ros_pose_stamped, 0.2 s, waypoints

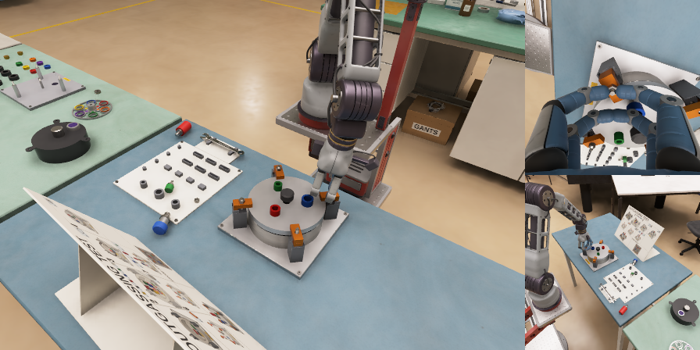R 680 222 87, 4 -12 -99, 95 32 0, 7, tips 18 -11 130, 18 12 131, -18 5 130, -18 -5 129. Base. Camera 1277 475 665, -62 -45 -64, -60 80 2
pose: {position: {x: 0.6797, y: 0.2222, z: 0.0867}, orientation: {x: 0.580, y: 0.812, z: -0.039, w: 0.051}}
gripper: {position: 0.0071}
thumb: {thumb_x: 0.0185, thumb_y: -0.0109, thumb_z: 0.1304}
index: {index_x: 0.0184, index_y: 0.0122, index_z: 0.1308}
middle: {middle_x: -0.0184, middle_y: 0.0055, middle_z: 0.1295}
ring: {ring_x: -0.0184, ring_y: -0.0045, ring_z: 0.1293}
base: {forward: 0.0000, left: 0.0000, turn_left: 0.000}

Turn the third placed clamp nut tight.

pose: {position: {x: 0.6704, y: 0.2213, z: 0.0857}, orientation: {x: 0.762, y: 0.644, z: -0.053, w: 0.040}}
gripper: {position: 0.0000}
thumb: {thumb_x: 0.0184, thumb_y: 0.0082, thumb_z: 0.1158}
index: {index_x: 0.0184, index_y: -0.0168, index_z: 0.1074}
middle: {middle_x: -0.0184, middle_y: -0.0206, middle_z: 0.1073}
ring: {ring_x: -0.0184, ring_y: 0.0211, ring_z: 0.1072}
